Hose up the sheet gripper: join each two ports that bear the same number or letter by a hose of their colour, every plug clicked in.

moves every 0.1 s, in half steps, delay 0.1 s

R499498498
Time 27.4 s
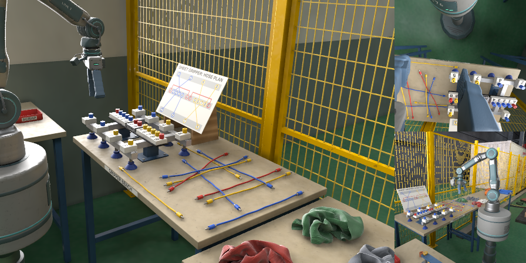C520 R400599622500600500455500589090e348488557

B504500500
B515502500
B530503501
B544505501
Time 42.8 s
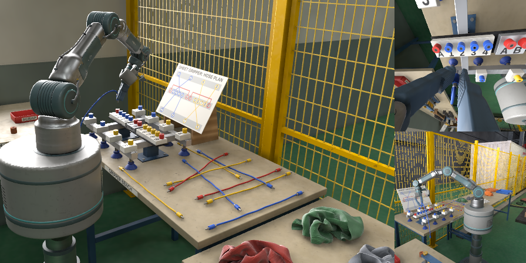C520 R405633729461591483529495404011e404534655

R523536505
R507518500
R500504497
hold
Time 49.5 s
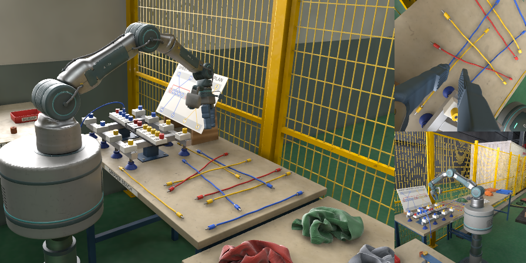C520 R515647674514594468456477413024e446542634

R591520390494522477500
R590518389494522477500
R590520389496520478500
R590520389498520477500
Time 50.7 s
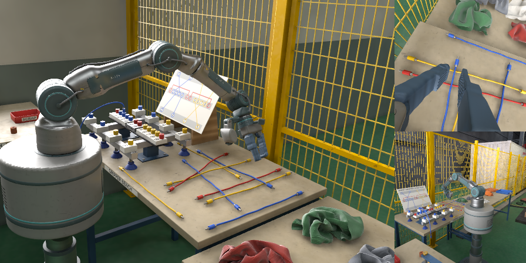C520 R565658616536582455422500437024e467555611

hold
hold
hold
R497498502
hold
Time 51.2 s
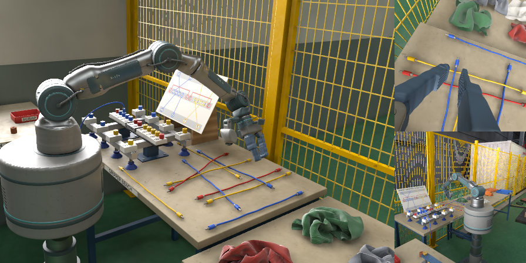C520 R565658616536581454422500437024e467555611

hold
hold
R511518467481500487500
R528538440460498472500
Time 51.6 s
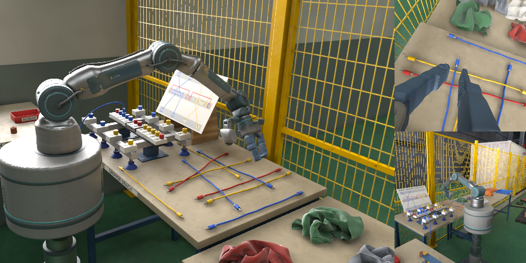C520 R565658616536581454422500437024e467555611

R543558437447490457500
R550556457447484450500
R533560474462486461500
R516558484476492478500
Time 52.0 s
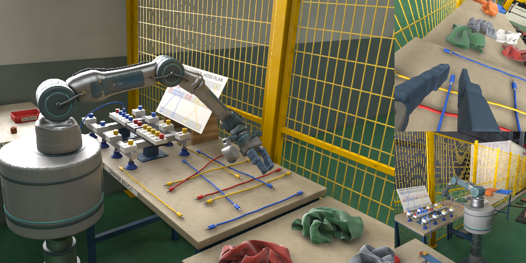C520 R573668606556553437425499434024e471572615

R503542490
R498532497
R498516501
R497512500
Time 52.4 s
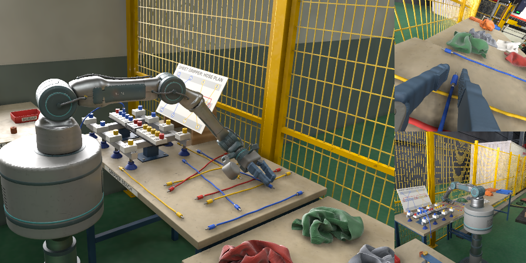C520 R576678604563541434427500431024e472586615

hold
hold
hold
R497500500
R497502500
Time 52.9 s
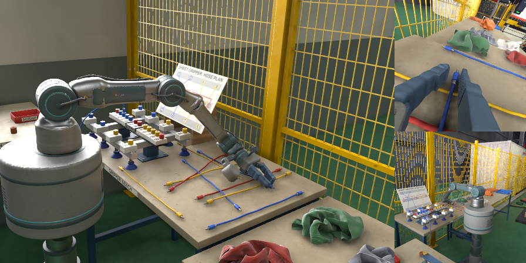C520 R576679604563541434428500431024e472588616

hold
hold
R485482513511500509500
R473462527521500519500
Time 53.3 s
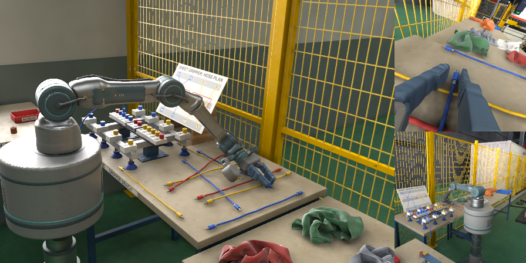C520 R576680604563541434428500431024e472588616

R465442537528500525500
R464442536529500526500
R465442537530500528500
R465444537530500528500
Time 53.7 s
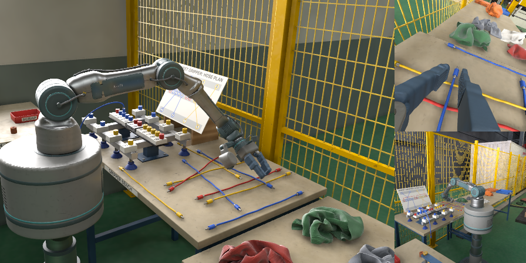C520 R570671610556559442428500431024e470569615

R465442537530500528500
R467446533528500525500
R478462524519500516500
hold
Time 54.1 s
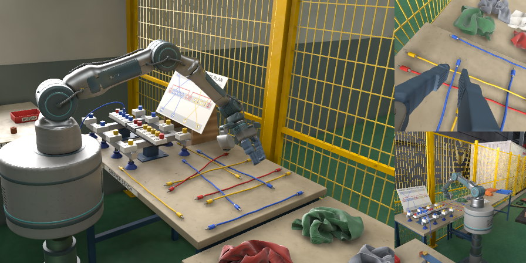C520 R564660617544578455428501431024e466553613

R497496502
hold
hold
hold
